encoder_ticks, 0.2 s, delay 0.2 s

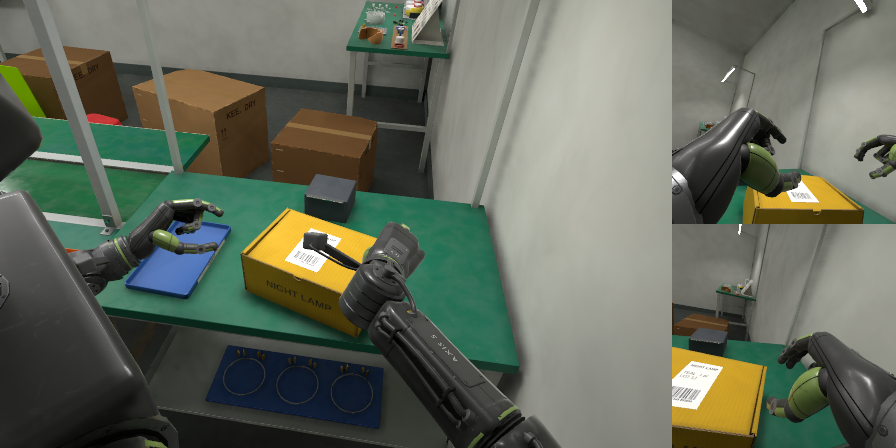R joints 71 35 -83 117 13 -56 95, 517 23 220, 34 49 -80, 89 12 45, 50, tips 15 14 124, 23 79 126, 6 80 126, -10 40 66, -21 39 60. L joints -50 23 18 142 14 9 59, 329 248 235, 79 -57 -24, -55 -48 -68, 28, tips 15 -17 124, 15 -77 125, 7 -44 74, -10 -40 66, -22 -39 60. Torso joints 442. Base. Camera 77 -323 716, 55 57 -62, 74 -67 4
2852,2446,1101,3382,2197,1413,3131,50,15,14,124,23,79,126,6,80,126,-10,40,66,-21,39,60,1478,2307,2250,3663,2212,2156,2721,28,15,-17,124,15,-77,125,7,-44,74,-10,-40,66,-22,-39,60,442,0,0,2048

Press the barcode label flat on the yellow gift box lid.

done
